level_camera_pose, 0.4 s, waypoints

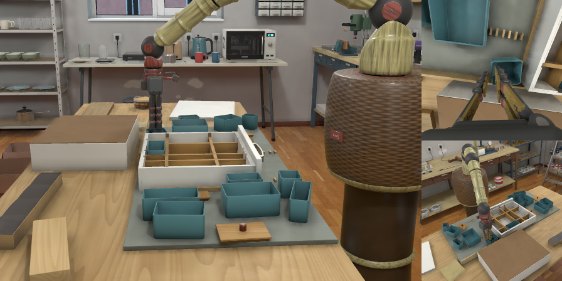R -204 422 1756, 0 100 -1, 27 -1 -96, 16. Base. Camera 509, 0 27 96, 100 0 0
R449605689500600499527499404016 B500500500

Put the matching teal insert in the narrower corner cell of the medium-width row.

R449608689500600500526500404016 B501500500
